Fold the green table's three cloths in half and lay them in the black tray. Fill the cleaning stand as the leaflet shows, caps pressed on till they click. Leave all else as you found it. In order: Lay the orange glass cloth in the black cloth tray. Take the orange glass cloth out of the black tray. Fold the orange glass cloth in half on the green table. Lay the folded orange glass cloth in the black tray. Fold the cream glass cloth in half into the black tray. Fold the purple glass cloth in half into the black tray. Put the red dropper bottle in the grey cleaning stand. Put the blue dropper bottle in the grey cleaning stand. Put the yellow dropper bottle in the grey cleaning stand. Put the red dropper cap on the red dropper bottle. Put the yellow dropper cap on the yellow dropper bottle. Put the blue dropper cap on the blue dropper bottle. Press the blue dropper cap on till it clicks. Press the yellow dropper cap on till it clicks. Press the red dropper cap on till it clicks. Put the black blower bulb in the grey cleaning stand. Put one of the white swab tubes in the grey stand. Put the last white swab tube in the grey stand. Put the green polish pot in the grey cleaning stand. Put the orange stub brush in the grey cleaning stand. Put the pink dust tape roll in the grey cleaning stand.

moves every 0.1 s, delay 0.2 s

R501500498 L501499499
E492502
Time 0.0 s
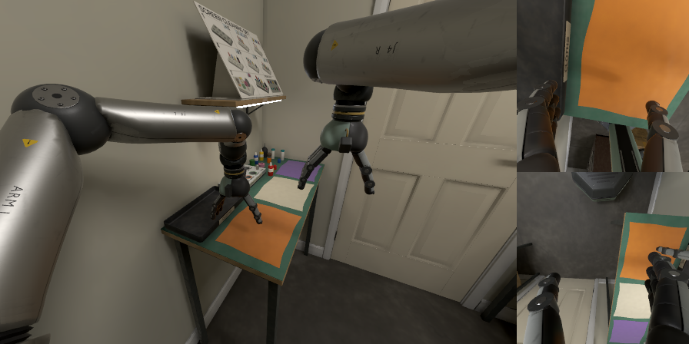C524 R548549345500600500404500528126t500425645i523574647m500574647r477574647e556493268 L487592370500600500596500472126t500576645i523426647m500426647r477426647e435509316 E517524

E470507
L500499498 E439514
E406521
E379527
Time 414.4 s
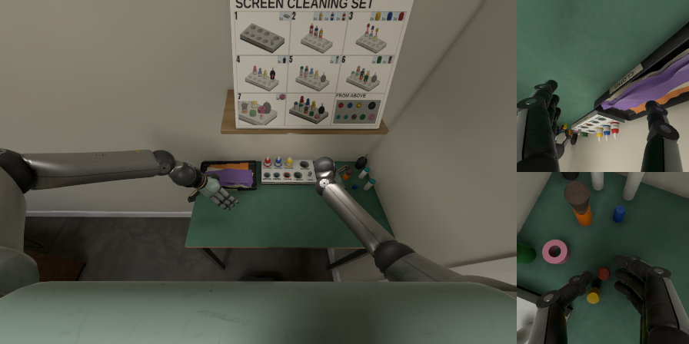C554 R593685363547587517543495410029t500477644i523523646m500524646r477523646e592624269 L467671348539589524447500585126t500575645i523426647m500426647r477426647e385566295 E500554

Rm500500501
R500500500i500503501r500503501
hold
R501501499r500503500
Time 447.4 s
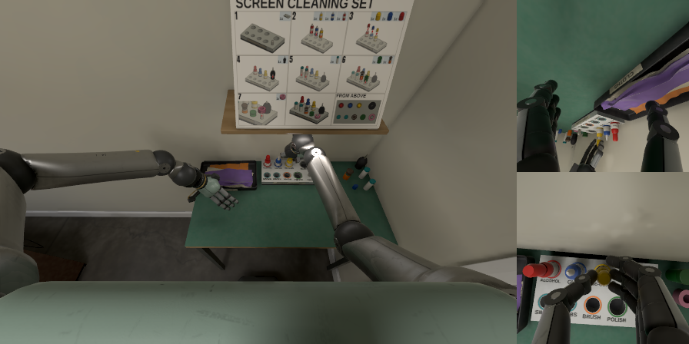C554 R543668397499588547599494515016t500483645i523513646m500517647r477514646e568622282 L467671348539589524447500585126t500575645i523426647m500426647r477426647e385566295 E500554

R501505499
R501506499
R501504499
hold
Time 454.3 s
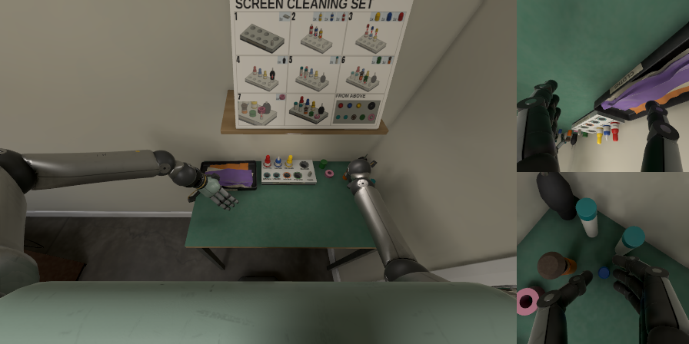C554 R621684366542587527562495422029t500476645i523522646m500523647r477523647e596626259 L467671348539589524447500585126t500575645i523426647m500426647r477426647e385566295 E500554

R501504500
R500502500
hold
hold
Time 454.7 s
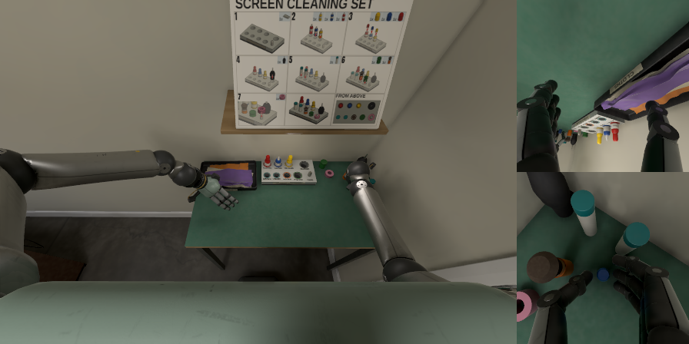C554 R622687366542587527562495422029t500476645i523522646m500523647r477523647e595626260 L467671348539589524447500585126t500575645i523426647m500426647r477426647e385566295 E500554

hold
Rt500503500i500497500m500496500r500496500
Rt500505500i500495500m500494500r500495500
Rm500494500r500494500
R500500500t500505500i500496500r500494499
Rt500502499i500499500m500498499r500497499
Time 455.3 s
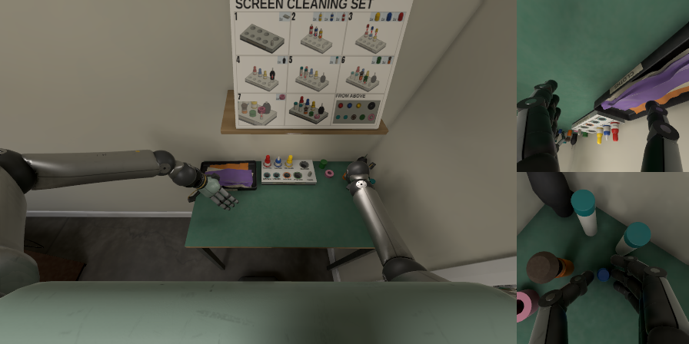C554 R622687366542587527562495422023t500478645i523519646m500519647r477522647e595626260 L467671348539589524447500585126t500575645i523426647m500426647r477426647e385566295 E500554

Rt500508497i500496499m500495498r500494498
Rt500513495i500494498m500491497r500493498
Rt500513495i500493498m500491497r500492498
Rt500507498i500497499r500498500
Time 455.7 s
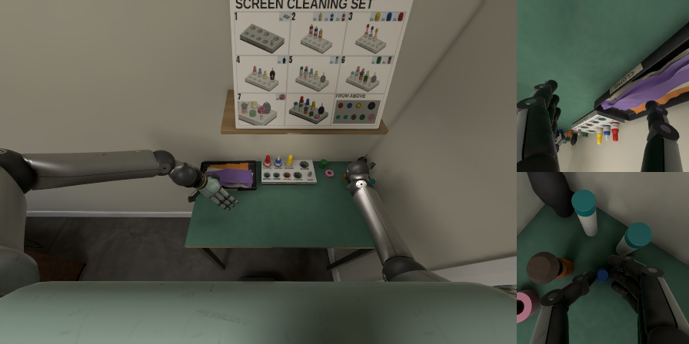C554 R622687366542587527562495422017t500482644i523516646m500517647r477518646e595626260 L467671348539589524447500585126t500575645i523426647m500426647r477426647e385566295 E500554

Rt500501501i500502501m500492498
Rt500499501m500494498r500502501
Ri500503501m500493498r500502500
R500498499t500500499i500502501m500496499
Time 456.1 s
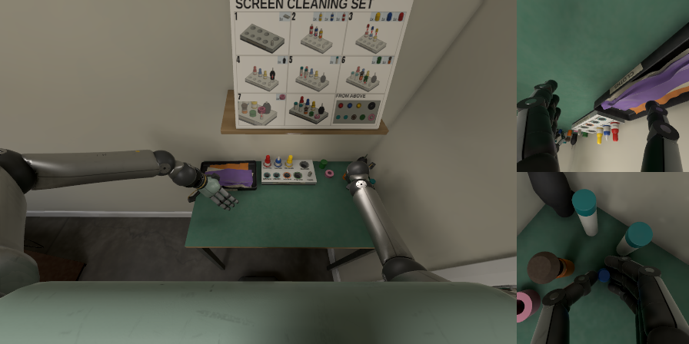C554 R622687366542587527562495422017t500483644i523513645m500518647r477514646e595626260 L467671348539589524447500585126t500575645i523426647m500426647r477426647e385566295 E500554

R499490498m500496499r500502501
R497480498m500496499
R491470496500497500500t500503500
R484466495500493499500m500495499r500499500
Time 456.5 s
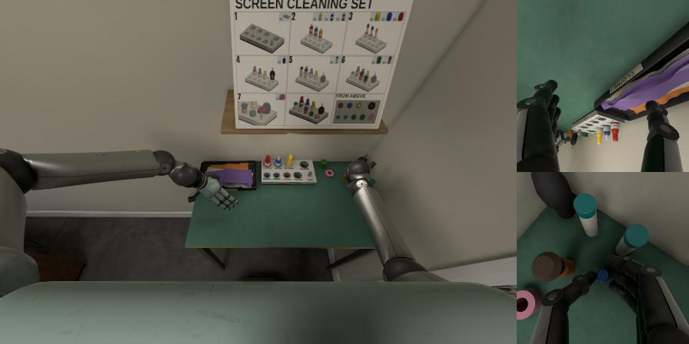C554 R621685366541587527562495422018t500481644i523515646m500517647r477516646e595626260 L467671348539589524447500585126t500575645i523426647m500426647r477426647e385566295 E500554

R478470494500491499500t500504499i500499499
R473479495501490500500t500505498r500498499
R469487498501489500500
R467491502500488500500t500503499
